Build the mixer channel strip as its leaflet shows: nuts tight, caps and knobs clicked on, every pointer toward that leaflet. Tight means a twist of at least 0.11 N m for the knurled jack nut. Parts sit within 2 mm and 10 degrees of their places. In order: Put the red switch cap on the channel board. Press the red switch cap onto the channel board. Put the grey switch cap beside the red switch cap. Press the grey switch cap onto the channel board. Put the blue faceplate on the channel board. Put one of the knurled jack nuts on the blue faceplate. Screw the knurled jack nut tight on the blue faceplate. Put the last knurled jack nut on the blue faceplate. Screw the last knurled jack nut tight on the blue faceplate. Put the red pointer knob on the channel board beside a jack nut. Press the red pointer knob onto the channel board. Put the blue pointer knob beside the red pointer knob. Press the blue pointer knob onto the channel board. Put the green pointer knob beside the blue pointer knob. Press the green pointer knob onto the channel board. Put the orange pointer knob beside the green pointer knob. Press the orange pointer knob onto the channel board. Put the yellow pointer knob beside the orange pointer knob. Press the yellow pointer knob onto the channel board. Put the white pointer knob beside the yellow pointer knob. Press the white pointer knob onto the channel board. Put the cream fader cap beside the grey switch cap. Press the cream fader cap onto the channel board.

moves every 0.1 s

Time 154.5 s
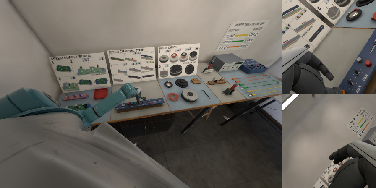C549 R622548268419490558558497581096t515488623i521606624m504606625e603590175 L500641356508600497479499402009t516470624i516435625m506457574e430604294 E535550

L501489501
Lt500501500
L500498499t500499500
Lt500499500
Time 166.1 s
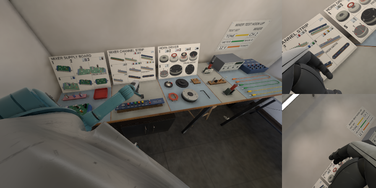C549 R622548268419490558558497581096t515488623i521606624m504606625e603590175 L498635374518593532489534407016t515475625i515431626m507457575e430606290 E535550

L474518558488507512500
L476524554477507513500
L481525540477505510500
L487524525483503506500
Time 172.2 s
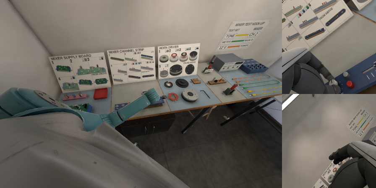C549 R622548268419490558558497581096t515488623i521606624m504606625e603590174 L513644353502600503534502406003t516466624i516441626m507455563e457609292 E535550

Lt500501500i500499500
L500501500t500502500i500499499
Lt500502500i500498499
Lt500503500i499497500
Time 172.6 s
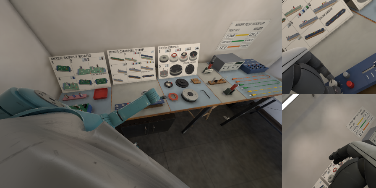C549 R622548268419490558558497581096t515488623i521606624m504606625e603590174 L513644353502600503534502406006t516469625i516439625m507455563e457609292 E535550

Lt500504500i499495500m500502503
Lt500502500m500502505
Lt499501500i500498500m499501507
hold
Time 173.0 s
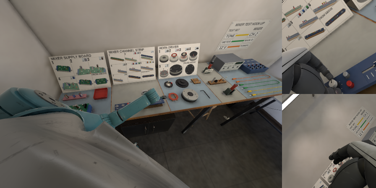C549 R622548268419490558558497581096t515488623i521606624m504606625e603590174 L513644353502600503534502406010t516472625i515435626m506457569e457609292 E535550

L500495500499500501500
L500487500498500501500m500500502
L501486501498500501500m500500502
L501492500m500500502
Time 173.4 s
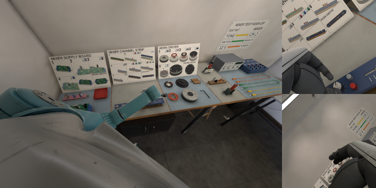C549 R622548268419490558558497581096t515488623i521606624m504606625e603590174 L513640353500600500534500406010t515472625i515435626m506457572e459608293 E535550

Lm500500502
L500500500m500500502
Lm500499502
L498499502501500498500
L496496506502500493500
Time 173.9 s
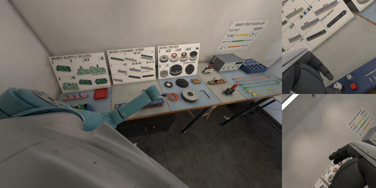C549 R622548268419490558558497581096t515488623i521606624m504606625e603590174 L513640353501600501534500406011t515472625i515435626m506457574e458608294 E535550

L494496509503500492500
L494500510
L497503508
L499506504
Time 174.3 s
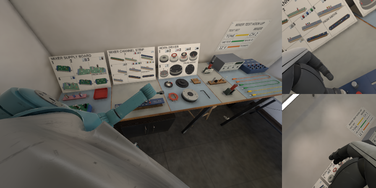C549 R622548268419490558558497581096t515488623i521606624m504606625e603590174 L511639357508600503534500406011t515472625i515435626m506456574e455609293 E535550

L500508501
L499511500
L498513499
L498516499
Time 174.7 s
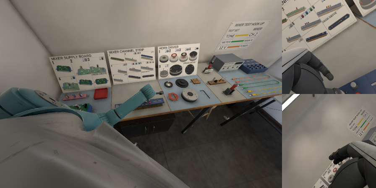C549 R622548268419490558558497581096t515488623i521606624m504606625e603590175 L511641358509600504534500406010t515471624i515435626m506456574e455609294 E535550

L498517500
hold
hold
L499503499t501501501
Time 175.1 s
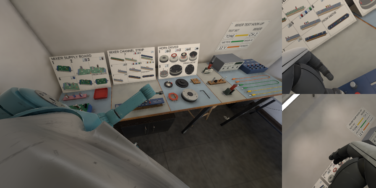C549 R622548268419490558558497581096t515488623i521606624m504606625e603590175 L511641359510599503533500406010t514471624i515435626m506456574e455609294 E535550

L499492499e500498504
L500489501
hold
hold
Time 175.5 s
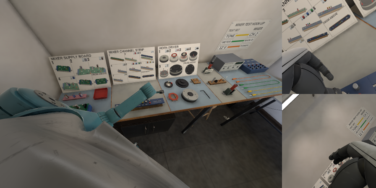C549 R622548268419490558558497581096t515488623i521606624m504606625e603590175 L511638358508600503534500406011t515472625i515435626m506456574e455608294 E535550

hold
L492492501500501501500t500501500i500498500
L481483502t500503500i500497500
L463482505500502502500
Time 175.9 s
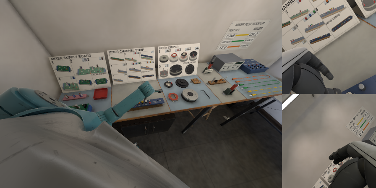C549 R622548268419490558558497581096t515488623i521606624m504606625e603590174 L507635358507600503533501406013t515473625i515433626m506456574e452608295 E535550

L447485508499504503500
L438489509499505504500
L436491508500504504500e445488496
L435493506500504504500
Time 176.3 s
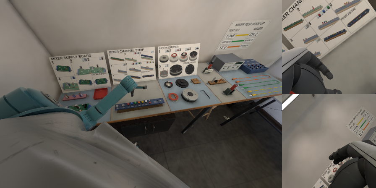C549 R622548268419490558558497581096t515488623i521606624m504606625e603590174 L486630361503600502528501404015t515475625i515432626m506456574e432605294 E535550

L435494506500504504500
L435496505500504504500
L435497503500504504500
L435497500499503503500
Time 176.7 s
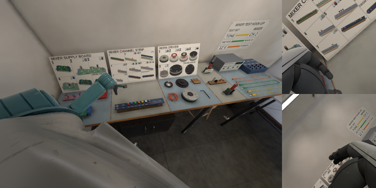C549 R622548268419490558558497581096t515488623i521606624m504606625e603590174 L455628364497600502521503402015t515475625i515432626m506456574e410596287 E535550

L435497498499503503500
L434498496500504504500
L434499494500504504500
L435500492500503504500
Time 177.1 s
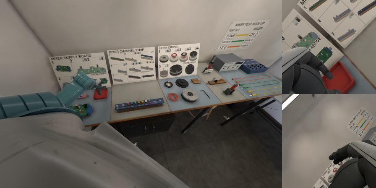C549 R622548268419490558558497581096t515488623i521606624m504606625e603590174 L427627363493600502515503401015t515475625i515432626m506456574e397587275 E535550

L435501490499503504500
L435501488499503504500
L436501486499504504500
L436503485499504504500e493486476
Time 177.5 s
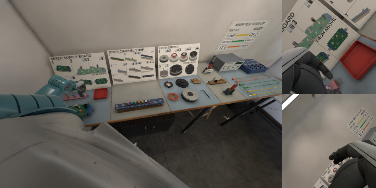C549 R622548268419490558558497581096t515488623i521606624m504606625e603590174 L399627358488599501509502400015t515475625i515432626m506456574e390578262 E535550

L436504484500504504500e500497479
L437506482500504504500e503501483
L438509481499504504500e504504489
L440513481498505505500e501501496
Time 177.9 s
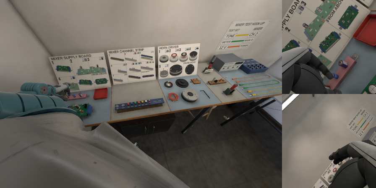C549 R622548268419490558558497581096t515488623i521606624m504606625e603590175 L372629351483599501503502400015t515475625i515432626m506456574e390578255 E535550

L443520481498505505500
L451530485499504504500
L462540488499503503500
L479539493
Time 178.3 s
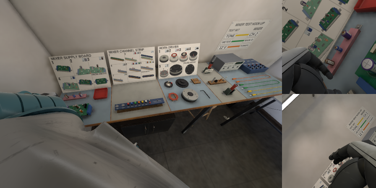C549 R622548268419490558558497581096t515488623i521606624m504606625e603590174 L351641344479598501497500400015t515475625i515432626m506456574e390578258 E535550

L492531497
L498520499500500501500
L500512500
hold
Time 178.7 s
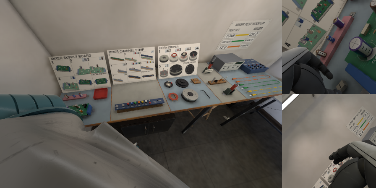C549 R622548268419490558558497581096t515488623i521606624m504606625e603589174 L349651344478598501497500400015t515475625i515432626m506456574e392582262 E535550

hold
L500500500
hold
L500501500t500495500i500504500
L499506500t500492500i500506500
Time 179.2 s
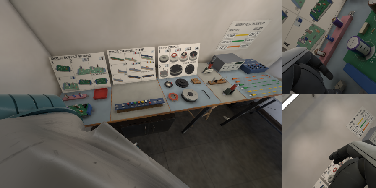C549 R622548268419490558558497581096t515488623i521606624m504606625e603590174 L349651344478597501497500400014t515474625i515433626m506456574e392582262 E535550

L499511499i500506500
L499511499t500494500i500506500
L500508500t500494500i501506500
L500505500t500494500i501506500
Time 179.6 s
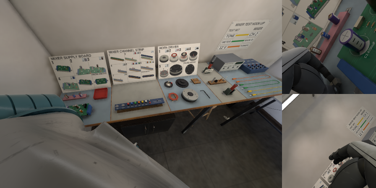C549 R622548268419490558558497581096t515488623i521606624m504606625e603590174 L348656344478597501497500400002t515466625i516440626m506456574e393584264 E535550

Lt500498499i500503499
Lt501494498i501506498m500500499
Lt501490496i501510496m500500497
Lt501488496i502511496
Lm500500497
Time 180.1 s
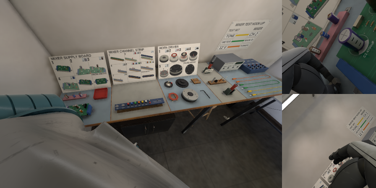C549 R622548268419490558558497581096t515488623i521606624m504606625e603589174 L348656343478597501497500400001t515465624i516442625m506456572e393584264 E535550

L501498500m500500497
L502487501m500500497
L504472501
L512457503501500501500m500500497
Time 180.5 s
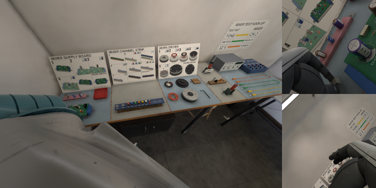C549 R622548268419490558558497581096t515488623i521606624m504606625e603590174 L350648344477597501497500400001t515464624i516442626m506456569e392581261 E535550

L523448505502500502500
L537448509503499503500
L548456512504499504500m500500497
L556466515504499503500e510512492
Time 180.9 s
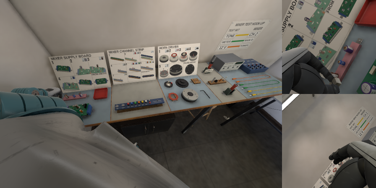C549 R622548268419490558558497581096t515488623i521606624m504606625e603590174 L366628348472596505498505400001t515464624i516442626m506456565e390577252 E535550

L560474517505499502500
L563481517505499502500t502489497m500499498
L565487516505499501500
L566491516505499500500
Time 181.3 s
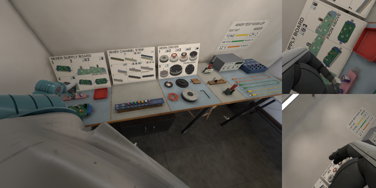C549 R622548268419490558558497581096t515488623i521606624m504606625e603590174 L393621355470595511500512401001t516465625i516442626m506455563e397587253 E535550

L566494515505500499500
L566497514504500498500
L566499513503499497500
L566500511503499496500
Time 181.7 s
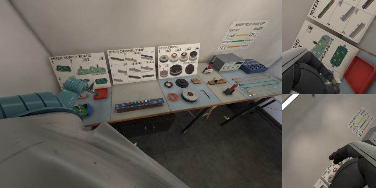C549 R622548268419490558558497581096t515488623i521606624m504606625e603590174 L421619360472595517501518402001t516465625i516442626m506455563e406597263 E535550

L566502510502499496500
L566504508501499495500
L566504506501499495500
L567505504499499495500
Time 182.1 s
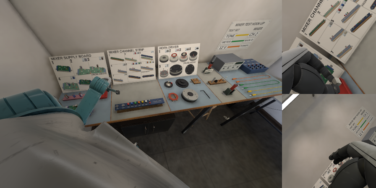C549 R622548268419490558558497581096t515488623i521606624m504606625e603590174 L450621363478596518504519402001t516465625i516442626m506455563e421606273 E535550

L567506503498498495500
L567508501497498496500
L567509499497498496500
L567510498496498497500e545503519
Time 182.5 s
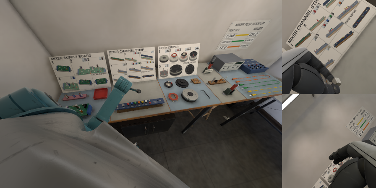C549 R622548268419490558558497581096t515488623i521606624m504606625e603590174 L479624363483598513509515401001t516465625i516442626m506455563e442611282 E535550

L567511496495498497500e537497525
L566512496495497498500e531492531
L565514495494497499500e534489530
L564517495494497500500e545489520
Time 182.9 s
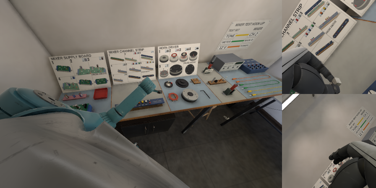C549 R622548268419490558558497581096t515488623i521606624m504606625e603590174 L507630360484599504514507401001t516465625i516442626m506455563e458608293 E535550

L564519494494497501500e554488510
L561521494494497502500
L554521495495498502500e547481507
L538519496496498501500e530483510
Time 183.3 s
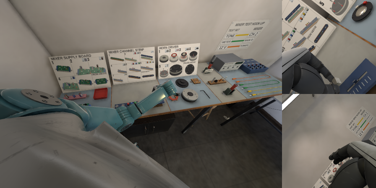C549 R622548268419490558558497581096t515488623i521606624m504606625e603590174 L531638357480598496518499402001t516465625i516442626m506455563e480602297 E535550

L522515498498499501500e515487511
L510511499e505493508
L505508500499500500500e501496505
L502505500
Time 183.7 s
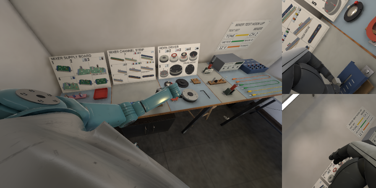C549 R622548268419490558558497581096t515488623i521606624m504606625e603590175 L535643357479598494519498402001t516465625i516442626m506455563e485598301 E535550

hold
hold
hold
L499501500501500499500
L499503500
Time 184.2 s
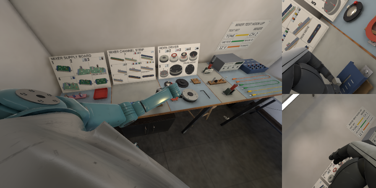C549 R622548268419490558558497581096t515488623i521606624m504606625e603590174 L535643357480598494519498402001t516465625i516442626m506455563e484598301 E535550

L499503500501500500500
L500503500
L500505500
L500506500
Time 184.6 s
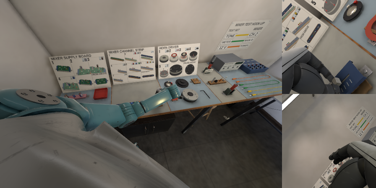C549 R622548268419490558558497581096t515488623i521606624m504606625e603590174 L535645357480598495519499402001t516465625i516442626m506455563e484598300 E535550

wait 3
L500502500t501494498i500505498
Lt501500500i500501500
Lt500501500i500499500
L500500500t500502500i500499500
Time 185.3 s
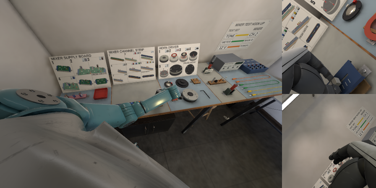C549 R622548268419490558558497581096t515488623i521606624m504606625e603590175 L535646357480598495519499402003t516466625i516441626m506455563e484598300 E535550

L500499500t500502500i500498500
L500496500500500498500t500503500i500497500
L498492500503500489500t500505500i500495500m500502503
L496489500505500481500t500504500m500501503e467517494
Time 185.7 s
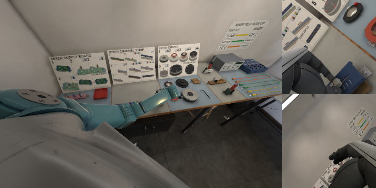C549 R622548268419490558558498581096t515488623i521606624m504606625e603590174 L535644357486599497518499402008t516469625i516437626m506455564e481600299 E535550

L496491499504500485500i499498500m500501507e473512497
Lm500499505
L501500500500500499500m500500503
Lm500500502
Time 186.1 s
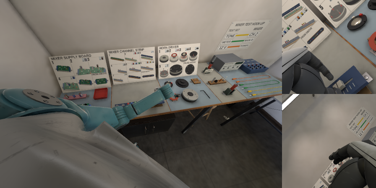C549 R622548268419490558558497581096t515488623i521606624m504606625e603590174 L535642357500600500518500402011t516472625i515435626m507456570e475603299 E535550

L500500500500500499500t500499500m500500502
L498497504501500495500m500500502e490500505
L496496508502500492500m500500502e482500509
L496498511501500494500m500500502e485498511
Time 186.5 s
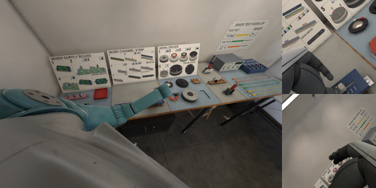C549 R622548268419490558558497581096t515488623i521606624m504606625e603590175 L534641359506600502518500402010t516471625i515435626m507456572e471603300 E535550

L498501510500500497500m500500502e493496510
L499504507e496496508
L500507502e496498506
L499510500e496499504
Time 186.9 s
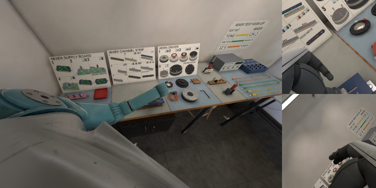C549 R622548268419490558558498581096t515488623i521606624m504606625e603590175 L534642361509600502518500402010t515471625i515435626m507456574e468602304 E535550

L499512500e496499503
L498515500e496499503
L497517500t500501500e496500502
L497517500e497501500
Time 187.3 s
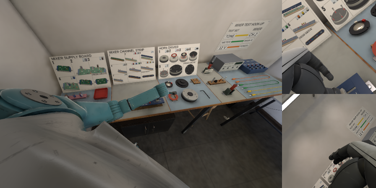C549 R622548268419490558558497581096t515488623i521606624m504606625e603590175 L535643362510599502518500402010t514471624i515435626m507456574e467601307 E535550

hold
hold
L498503500t502501501
L498492500
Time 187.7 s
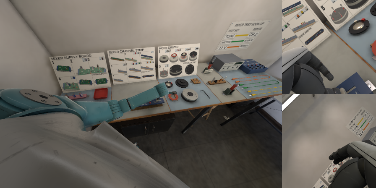C549 R622548268419490558558497581096t515488623i521606624m504606625e603590175 L535643362510599501518499402009t515470624i515435626m507456574e467601307 E535550

L500489501
Lt499500500
hold
hold
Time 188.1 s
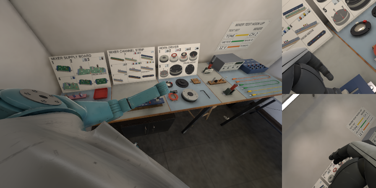C549 R622548268419490558558497581096t515488623i521606624m504606625e603590175 L534640362509600501518500402011t515472625i515435626m507456574e467600307 E535550

L500490500t500502500i500498500
L500478499501499500500t500507500i500492500
L499465498503496498500t500513500i500487500
L499457495504491495500t500514500i500486500
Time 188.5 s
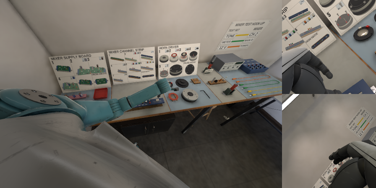C549 R622548268419490558558497581096t515488623i521606624m504606625e603590174 L534634361509600503520501402017t515476625i515430626m507456574e468600308 E535550

L498452492507486491500e505498501
L497451491509483489500
L497453490510482489500
L498457491509482490500
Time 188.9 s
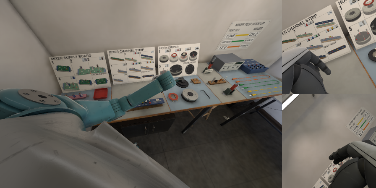C549 R622548268419490558558497581096t515488623i521606624m504606625e603590175 L533611358522596519543508410035t515487625i515419626m507456574e470599307 E535550

L499465493507485492500
L500476495505490494500e516500492
L500488497503495497500e511503490
hold
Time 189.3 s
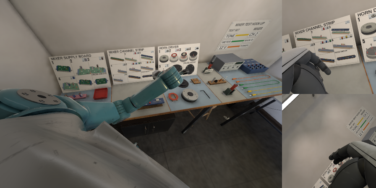C549 R622548268419490558558497581096t515488623i521606624m504606625e603590174 L533600356527591530558510419035t515488625i515419626m507456574e476599304 E535550

hold
hold
hold
hold
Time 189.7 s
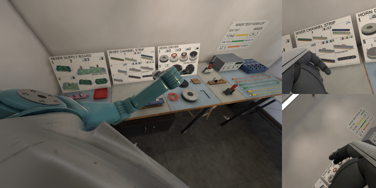C549 R622548268419490558558497581096t515488623i521606624m504606625e603590174 L533600356527591531558510419035t515488625i515419626m507456574e476599304 E535550

hold
hold
hold
hold
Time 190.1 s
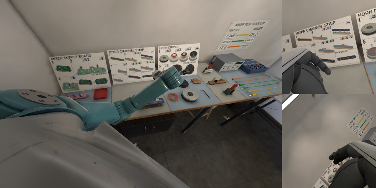C549 R622548268419490558558497581096t515488623i521606624m504606625e603590174 L533600356527591531558510419035t515488625i515419626m507456574e476599304 E535550

done
